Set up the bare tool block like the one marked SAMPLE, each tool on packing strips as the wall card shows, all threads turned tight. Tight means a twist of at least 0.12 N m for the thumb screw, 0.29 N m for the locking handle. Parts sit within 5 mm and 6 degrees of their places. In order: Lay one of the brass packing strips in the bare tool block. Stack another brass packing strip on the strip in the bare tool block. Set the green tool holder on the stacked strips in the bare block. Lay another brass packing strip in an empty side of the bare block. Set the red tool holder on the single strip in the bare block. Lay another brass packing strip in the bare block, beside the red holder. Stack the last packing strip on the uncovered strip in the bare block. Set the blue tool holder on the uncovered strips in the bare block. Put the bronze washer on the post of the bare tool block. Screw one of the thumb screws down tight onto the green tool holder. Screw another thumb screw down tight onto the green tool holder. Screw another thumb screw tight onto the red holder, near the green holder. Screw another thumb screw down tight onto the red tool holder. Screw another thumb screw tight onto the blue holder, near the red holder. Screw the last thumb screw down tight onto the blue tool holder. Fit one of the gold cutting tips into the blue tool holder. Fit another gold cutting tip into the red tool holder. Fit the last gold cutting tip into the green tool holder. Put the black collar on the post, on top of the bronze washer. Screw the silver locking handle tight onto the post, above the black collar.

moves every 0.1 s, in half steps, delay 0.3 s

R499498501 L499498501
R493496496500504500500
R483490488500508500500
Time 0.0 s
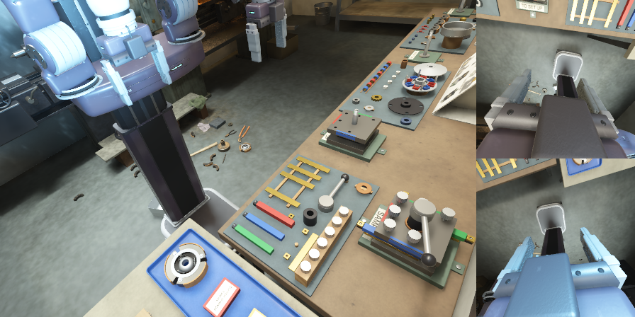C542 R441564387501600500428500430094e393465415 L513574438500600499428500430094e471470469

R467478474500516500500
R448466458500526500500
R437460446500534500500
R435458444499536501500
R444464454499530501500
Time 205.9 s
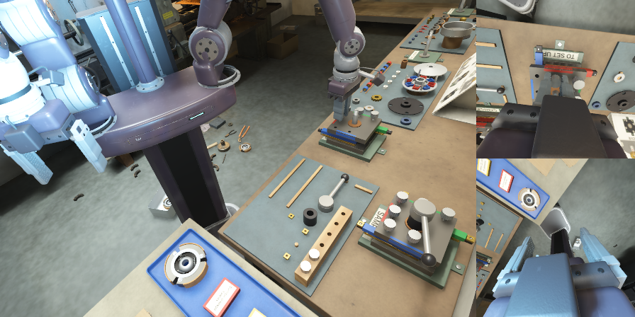C542 R415573336500600499401500488094e391484392 L564630430500600500580500560020e528513434

L499498501499622501500
L499498501499622501500
L499498501499620501500
L499498501499620501500
L499498501499620501500
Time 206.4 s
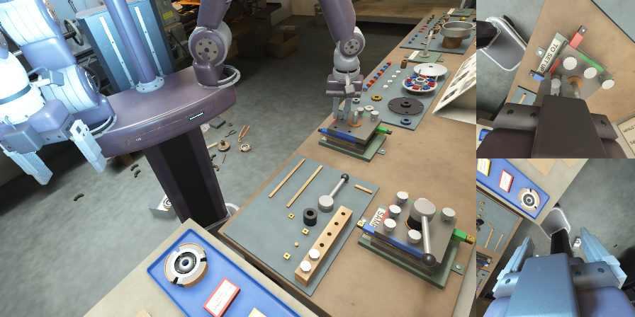C542 R415573336500600499401500488094e391484392 L564630430500600500589500454020e528513434

L499498501499620501500
L499498501499620501500
L499498501499620499500
L500498500499622499500
L500498500499622501500
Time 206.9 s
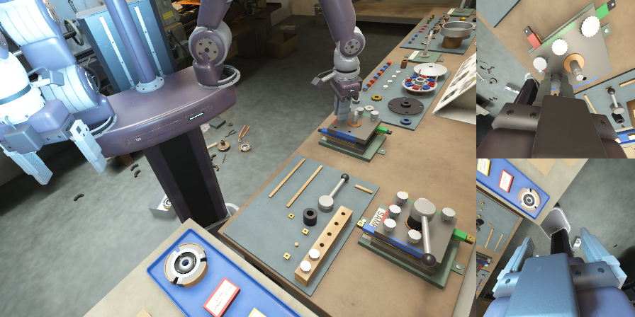C542 R415573336500600499401500488094e391484392 L564630430500600500497500400020e528513434

L499498501499620501500
L497498500499620501500
L497498500497620500500
L497498500497620500500
L497498500500620500500
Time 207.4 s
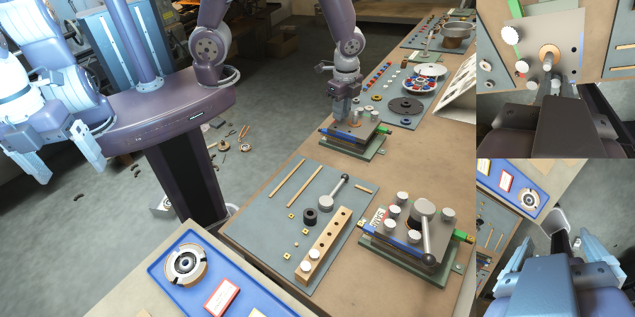C542 R415573336500600499401500488094e391484392 L564630430500600500405500470020e528513434

L497498500500622500500
L497498500499620501500
L497498500499620501500
L497498500499612501510
L497498500500572500506
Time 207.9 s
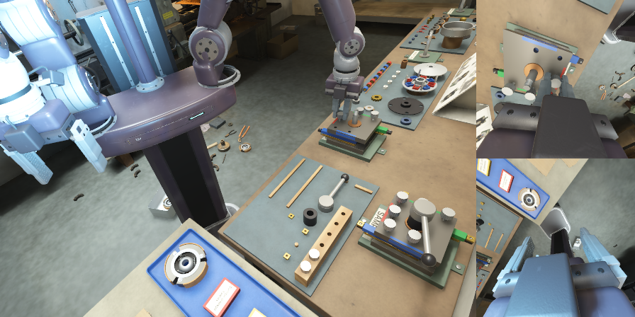C542 R415573336500600499401500488094e391484392 L564630430500600500431500573020e528513434

hold
hold
hold
hold
L499498501500452500500
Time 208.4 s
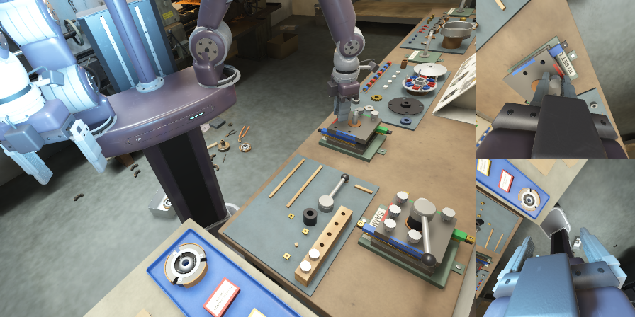C542 R415573336500600499401500488094e391484392 L564630430500600501490500599026e528513434

L499498501500406500500
L499498501500388500500
L499498499501386499500
L499498499501384499500
L497498500500386500500
L499498501500386500500
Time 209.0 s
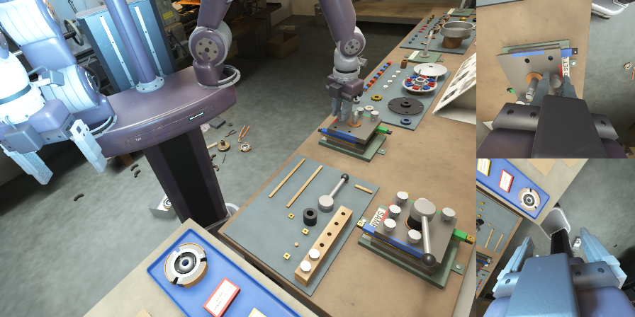C542 R415573336500600499401500488094e391484392 L564630430500600500439500579026e529513434

L499498501501386499500
L497498500501386499500
L497498500500386500500
L497498500500386500500
L497498500501386501500
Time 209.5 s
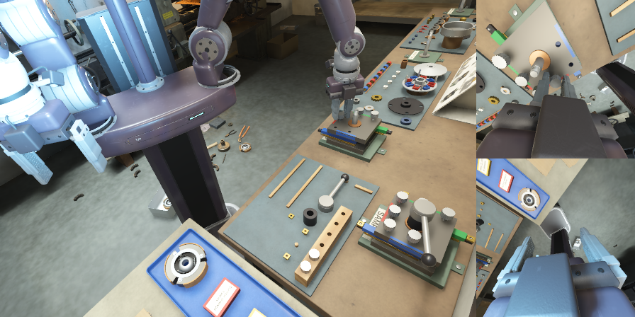C542 R415573336500600499401500488094e391484392 L564630430500600500401500485026e528513434

L497498500500386500500
L500498500501386499500
L499498501501384499500
L497498500500392500474
L497498500500434500500
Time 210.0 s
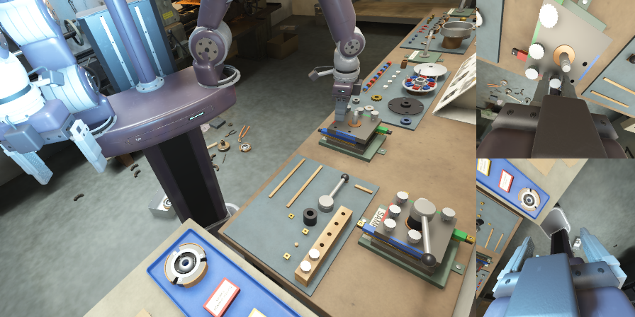C542 R415573336500600499401500488094e391484392 L564630430500600500465500406026e528513434

L497498500500476500500
hold
hold
hold
L499498501500548500500
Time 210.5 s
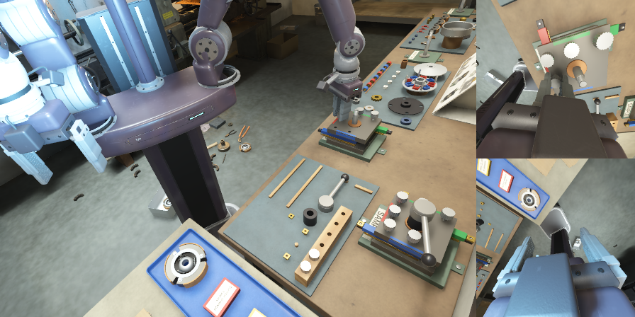C542 R415573336500600499401500488094e391484392 L564630430500600500537500407020e528513434

L499498501500596500500
L499498501499612501500
L497498500499614501500
L497498500499614501500
L497498500497614500500
